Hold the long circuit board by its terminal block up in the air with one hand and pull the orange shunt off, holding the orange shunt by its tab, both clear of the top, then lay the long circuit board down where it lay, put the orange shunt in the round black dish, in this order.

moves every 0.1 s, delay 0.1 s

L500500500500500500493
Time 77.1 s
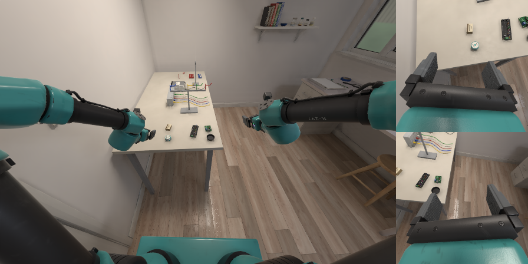C543 R569592375494539592594472518094 L431616379501555583595526481094

L505502504499503500500
L513506509496508500490
L521510516493513500500
L528513521492518499492
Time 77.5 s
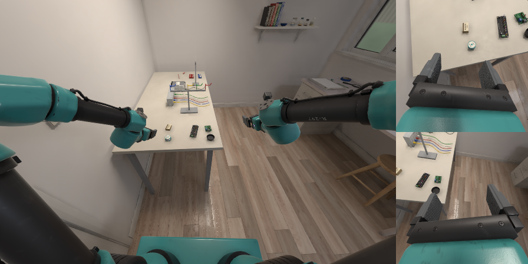C543 R569592375494539592594472518094 L436619383510560579592525469079

L532516524491521499500
L535517525491523498493
L536518526491524498500
L538520527492526498493
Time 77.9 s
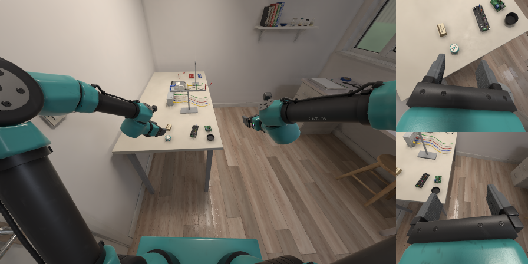C543 R569592375494539592594472518094 L451626393536569563576517438064

L537521527493527497500
L537522527493528496493
L536523526494528496500
L536525525495528495500
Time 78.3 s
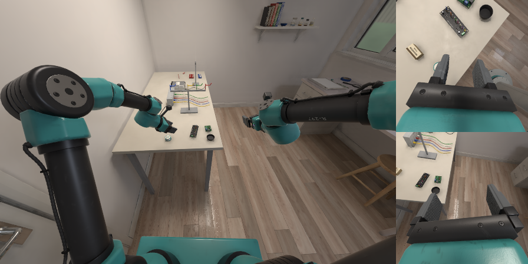C543 R569592375494539592594472518094 L467636405559573535545506411050

L534526525496528495500
L533528525497527495500
L533531524498526494500
L532533523499525494500
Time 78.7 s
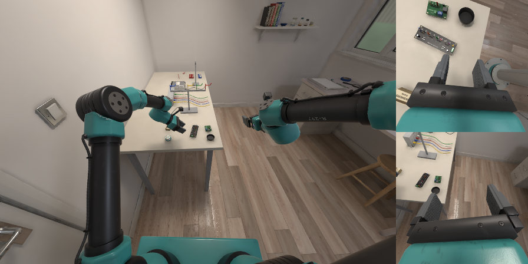C543 R569592375494539592594472518094 L482648416573569503505499400050

L526531520500520495500
L519525515501513496500
L511515508501507497500
L505506503
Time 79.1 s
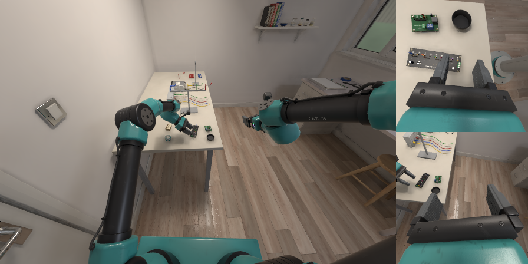C543 R569592375494539592594472518094 L491659422575564486482500402050

L501501501500500500500
hold
hold
L502504499500499500462
L505508498500498500500
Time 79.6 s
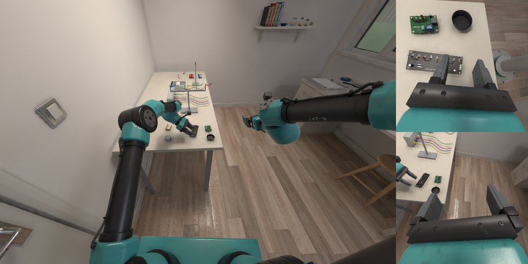C543 R569592375494539592594472518094 L491660422575564486482500402050

L507510498500498500500
L506511498
L504512498500499500500
L502511499
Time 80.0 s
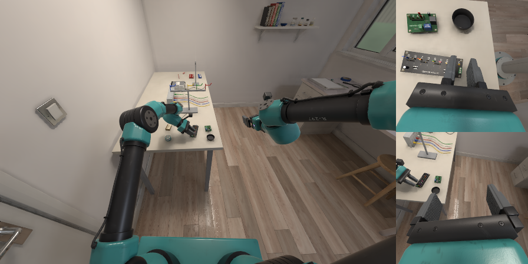C543 R569592375494539592594472518094 L494664421576564488484500401015

L501509500
L500507500
L500504500
L500503500500500500497
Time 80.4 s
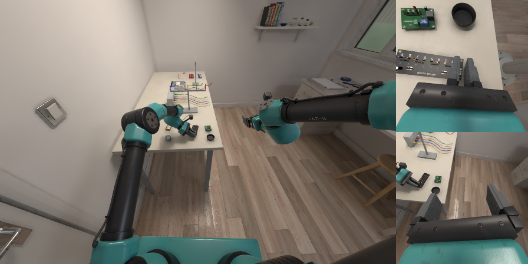C543 R569592375494539592594472518094 L494668421576564488485500401012

L500502500
L500503500
L500502500
hold
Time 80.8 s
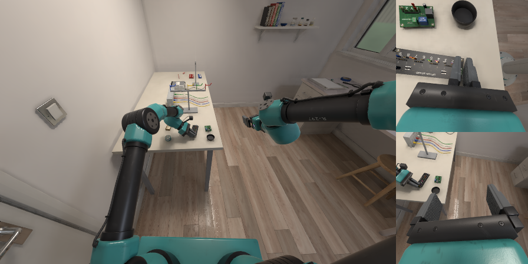C543 R569592375494539592594472518094 L494669421576564488485500401008

L500501500500500500491
hold
hold
hold
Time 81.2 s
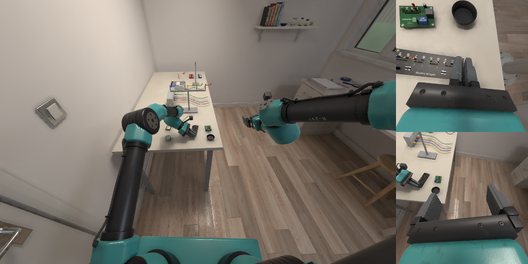C543 R569592375494539592594472518094 L494669421576564489485500401006

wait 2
R490501508500502498500 L502493495
R479502517500504496495 L505485490
R468504526499507495500 L507482488502498500500
R462505531497509493493 L508483486504496500500
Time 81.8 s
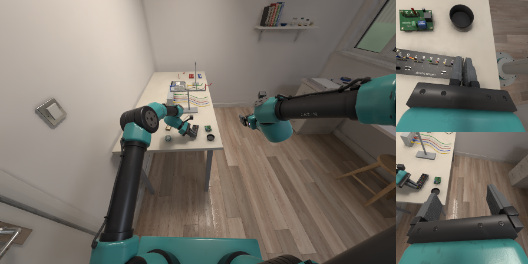C543 R563592380500539592594468514090 L496665419576564489485500401006

R458507533494511492500 L508484485509493500500
R458509532492512492500 L510484485514490499500
R458511531488512493500 L510486484516488499500
R459513530485512494495 L510487482516487499500
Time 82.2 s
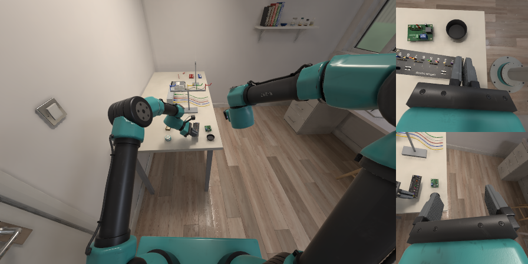C543 R545596394520547586591458502087 L500658412577563509498517401006

R461515527483511496500 L510487482515488499500
R461516525481509498500 L509487483514488499500
R467515522481506501500 L508489485512490499500
R471514518483503503500 L506491488510492499500
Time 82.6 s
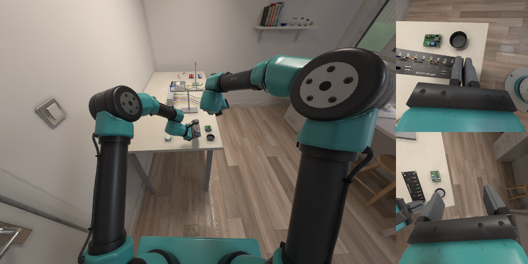C543 R529602406535566566588453500082 L504652404573558537516538409006

R474514516483503504500 L506492489510493499500
R471518517481501506497 L505492490509493499500
R465524521476499510497 L505493492508494499500
R462529522474496514500 L503495495506496499500
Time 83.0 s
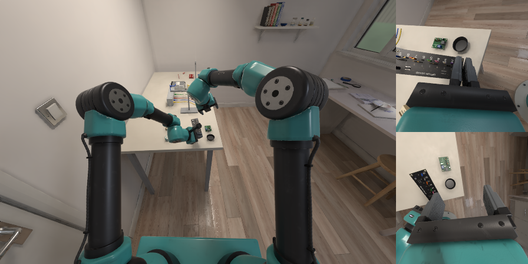C543 R516609413531585542592461510079 L507649399568551553526550417006

R461533521475493516500
R467530517480492515500
R477524513487494511500
R488514508494497506500
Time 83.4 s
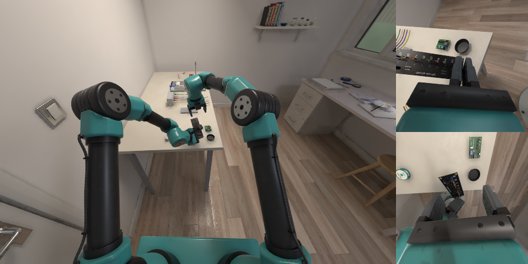C543 R500622422509599512595488527079 L507648399567549556529553420006

R496507503498499503500
hold
hold
hold
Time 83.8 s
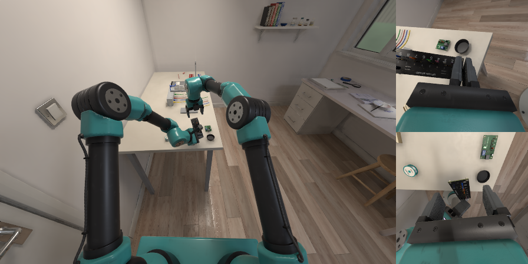C543 R498624423505600509595493529079 L507648399567549556529553420006

R501501499500500499484
R503506493
R505511487500500500469
R506514484
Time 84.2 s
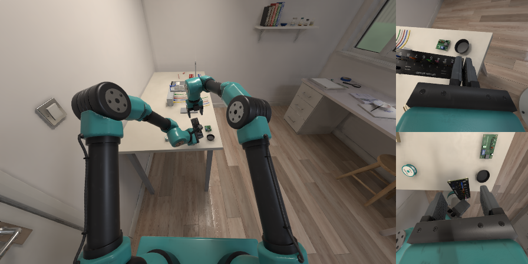C543 R499626421505599509595492529060 L507648399567549556529553420006

R506514483499500500468
R506514483
R506514485499501500480
R504513492
